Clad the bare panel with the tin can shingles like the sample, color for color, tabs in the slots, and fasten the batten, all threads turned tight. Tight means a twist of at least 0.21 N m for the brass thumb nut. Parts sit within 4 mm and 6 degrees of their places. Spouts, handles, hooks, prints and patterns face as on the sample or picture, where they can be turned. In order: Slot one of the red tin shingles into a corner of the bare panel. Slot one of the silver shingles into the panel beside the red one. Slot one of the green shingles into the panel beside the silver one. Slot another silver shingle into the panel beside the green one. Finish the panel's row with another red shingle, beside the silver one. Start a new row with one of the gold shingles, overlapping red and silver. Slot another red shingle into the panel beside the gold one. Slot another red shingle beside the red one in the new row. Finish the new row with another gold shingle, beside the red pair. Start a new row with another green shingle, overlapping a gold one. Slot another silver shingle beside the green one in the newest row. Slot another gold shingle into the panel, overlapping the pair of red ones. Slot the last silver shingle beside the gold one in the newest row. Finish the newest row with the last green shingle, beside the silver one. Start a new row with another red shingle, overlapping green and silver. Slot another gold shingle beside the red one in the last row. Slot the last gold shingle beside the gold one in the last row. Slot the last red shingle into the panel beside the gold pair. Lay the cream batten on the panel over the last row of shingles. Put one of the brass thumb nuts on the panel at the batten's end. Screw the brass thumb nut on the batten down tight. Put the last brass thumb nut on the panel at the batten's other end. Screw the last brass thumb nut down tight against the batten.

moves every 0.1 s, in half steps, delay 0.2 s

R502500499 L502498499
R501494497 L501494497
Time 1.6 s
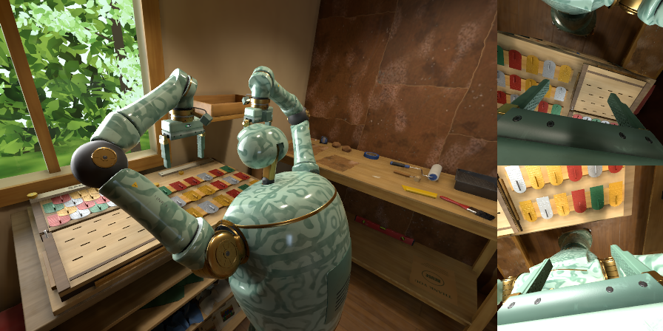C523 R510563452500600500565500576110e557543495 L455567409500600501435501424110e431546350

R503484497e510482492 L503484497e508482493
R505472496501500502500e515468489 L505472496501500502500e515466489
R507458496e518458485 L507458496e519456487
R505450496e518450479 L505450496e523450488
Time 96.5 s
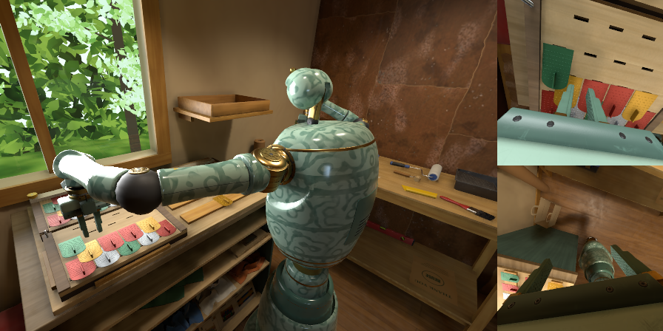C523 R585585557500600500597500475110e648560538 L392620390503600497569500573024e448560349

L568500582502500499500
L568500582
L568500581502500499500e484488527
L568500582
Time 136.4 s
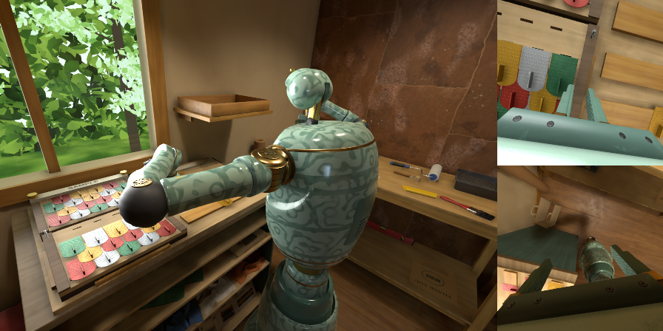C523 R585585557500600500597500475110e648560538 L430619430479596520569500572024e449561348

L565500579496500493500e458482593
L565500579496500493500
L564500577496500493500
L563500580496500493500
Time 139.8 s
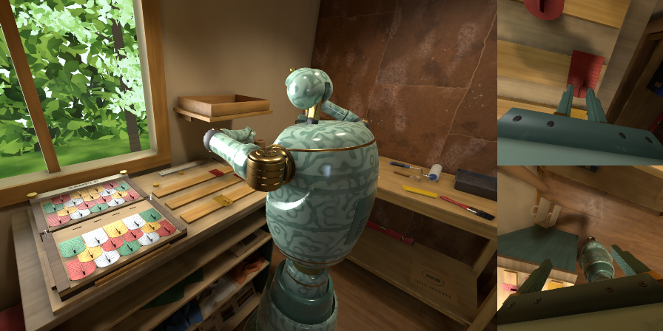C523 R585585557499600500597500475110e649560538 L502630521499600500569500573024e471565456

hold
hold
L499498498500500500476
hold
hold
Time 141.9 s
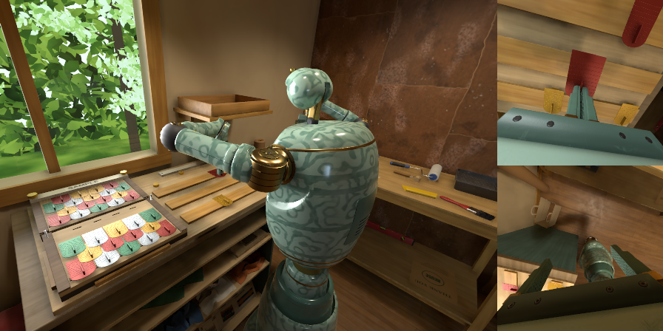C523 R585585557499600500597501475110e649560538 L468614485501600500569500572003e442552418

L426500420
L426502420
L426502420
L426500420
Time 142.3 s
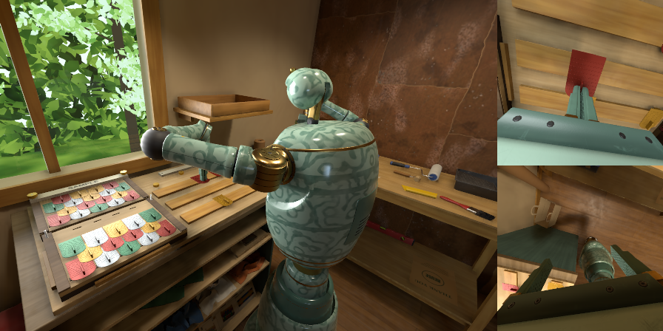C523 R585585557499600500597501475110e649560538 L452614467501600500569499572003e437552397

L427498421497500499500
L424500420
L427500421
L427500421
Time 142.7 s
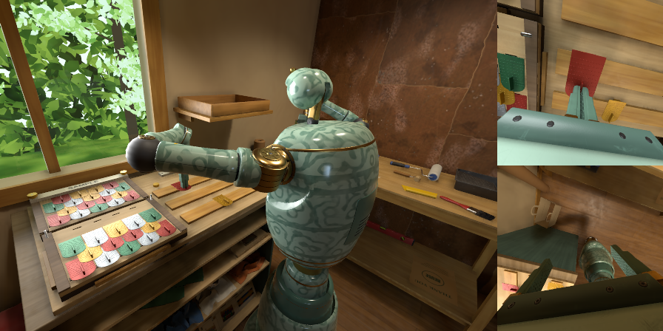C523 R585585557499600500597501475110e649560538 L435614450502600499569499572003e438553378

L426498420
L427498421
L427498421498500501500
L427500421
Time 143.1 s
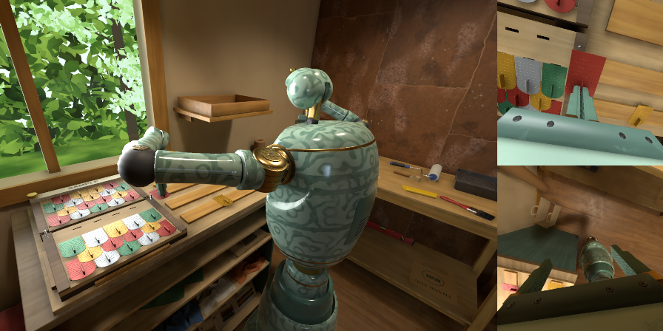C523 R585585557499600500597501475110e649560538 L419614432502600499569499572003e441554365

L427500423498498501500
L425498422
L427498421498500501500
L427500421
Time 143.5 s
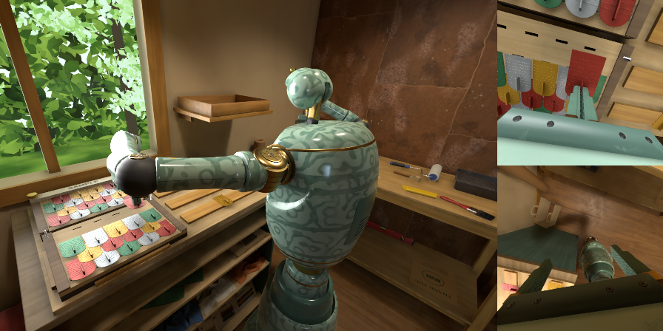C523 R585585557499600500597500475110e649560538 L402614415503600499569499573003e444556358

L425498422498500501500
L427500423
L431506426498500501500e492494520
L435514433
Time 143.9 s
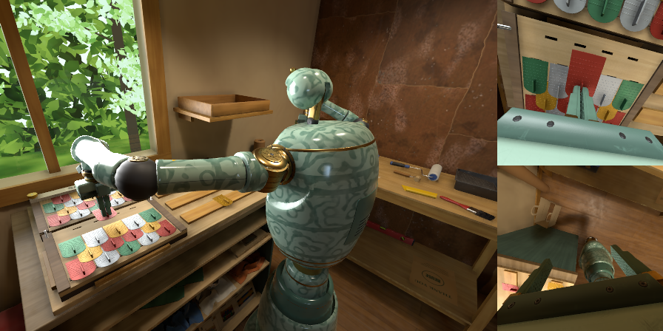C523 R585585557499600500597500475110e649560538 L386614397503600498569499573003e444557358

L455524456
L481534481
L495524498
L498512501
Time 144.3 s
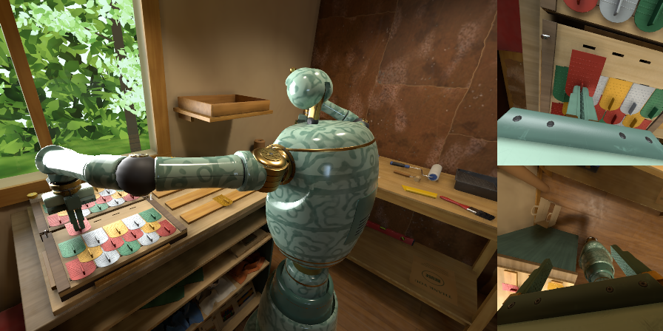C523 R585585557499600500597500475110e649560538 L376620387503600498569499573003e442558363

L501504502
L500502500
hold
L502500499
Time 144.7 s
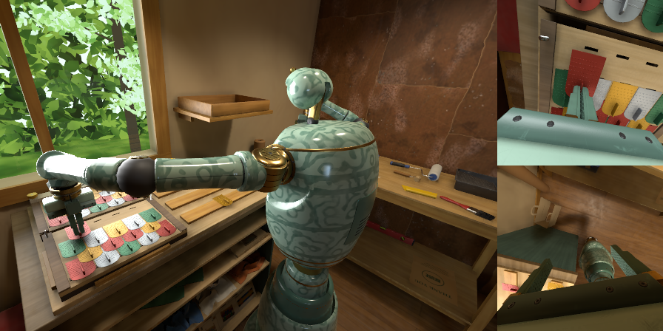C523 R585585557499600500597500475110e649560538 L376622387503600498569500573003e442558363

hold
hold
L498500507
L496504514
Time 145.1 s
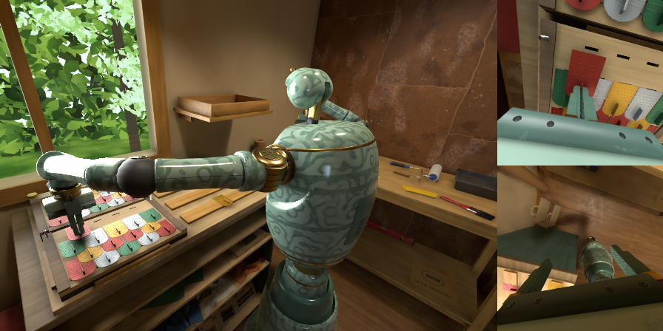C523 R585585557499600500597500475110e649560538 L376622387503600498569500573003e442558363

L497508510498500501500
L499508503
L502512499
L502514499
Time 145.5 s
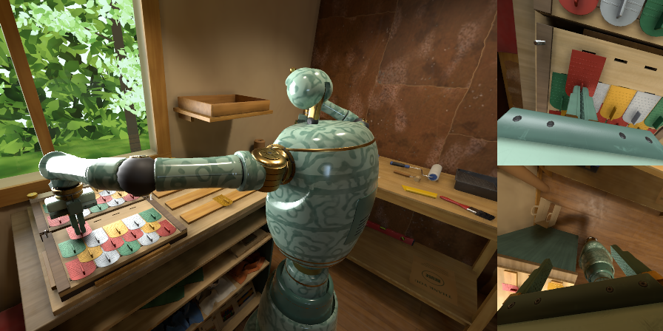C523 R585585557499600500597500475110e649560538 L376623389503600497569500573003e441559365

L500512500
L500508500
hold
hold
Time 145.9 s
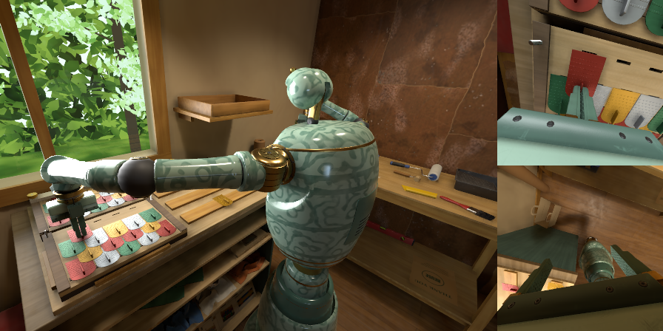C523 R585585557499600500597500475110e649560538 L376626389503600497569500573003e441560365

hold
hold
L502500499499500498521
hold
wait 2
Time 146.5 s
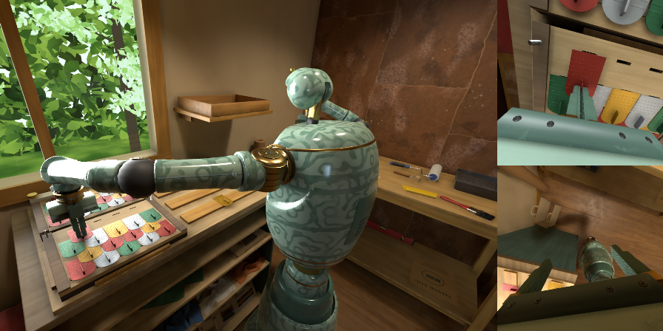C523 R585585557499600500597500475110e649560538 L376626389503600497569500573024e441560365

L500492500
L500478500
L513470506
L534472520
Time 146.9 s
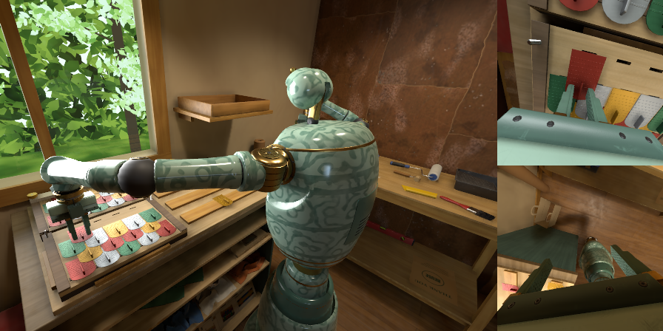C523 R585585557499600500597500475110e649560538 L376625389503600497569500573024e441559365

L557480536
L577490548501500502500
L589498556
L591500558502500499500
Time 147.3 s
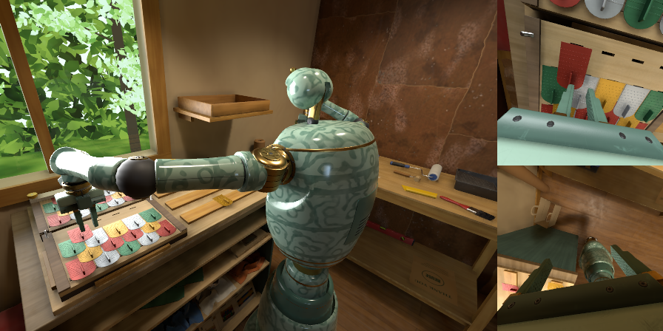C523 R585585557500600500597500475110e649560538 L385620395503600497569501573024e445558356

L592500559
L592500559502500499500
L591498558
L593500557
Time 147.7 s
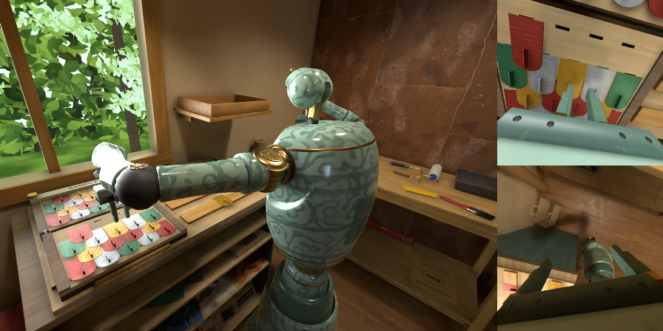C523 R585585557500600500597500475110e649560538 L405620408501600497569501573024e447559351

L594500559e492494513
L592500559502500499500e488486521
L592500559
L592500559
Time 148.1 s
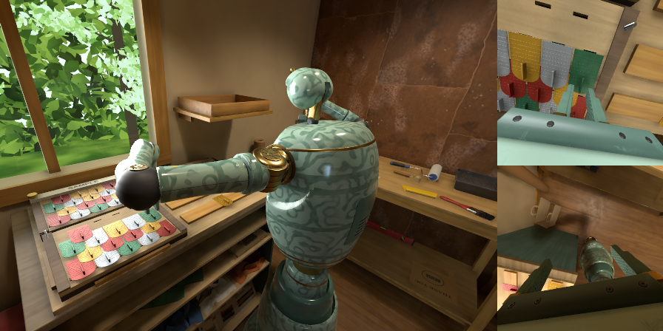C523 R585585557500600500597500475110e649560538 L425620420501600497569501573024e446558354

L593500557501502497500
L591500558504502499500
L592500559
L594500559
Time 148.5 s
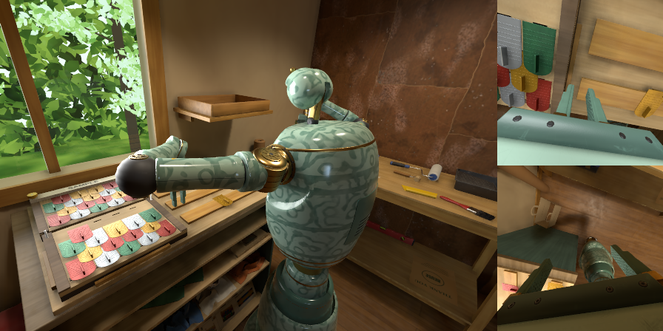C523 R585585557500600500597500475110e648560538 L445620433500600498569501572024e441556364

L592500559
L592500559502500499500e485492598
L592500559
L589504556
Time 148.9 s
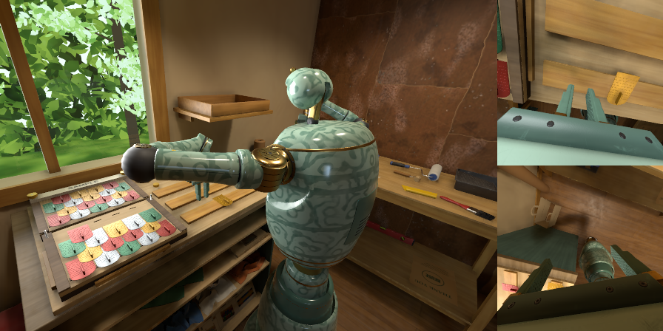C523 R585585557500600500597500475110e648560538 L465620446500600499569501572024e437555383

L572514545
L543528526
L518528511502500499500
L505518502
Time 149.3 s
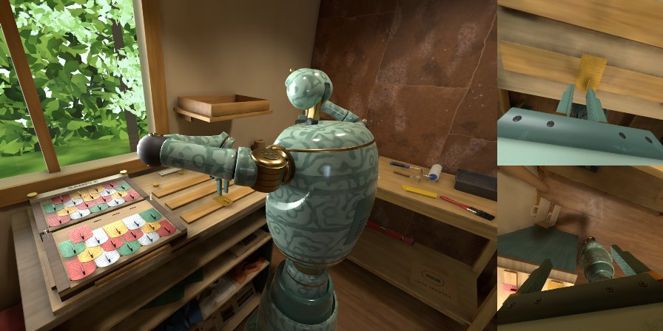C523 R585585557500600500597500475110e648560538 L481622457500600499569501572024e437557402

L503508501
L502504499
L500502500
hold
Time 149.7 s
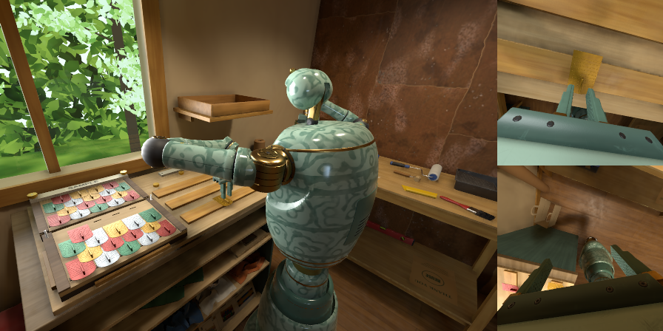C523 R585585557499600500597500475110e648560538 L483626457500600500569500572024e437559403

hold
hold
L501514497
L501528497
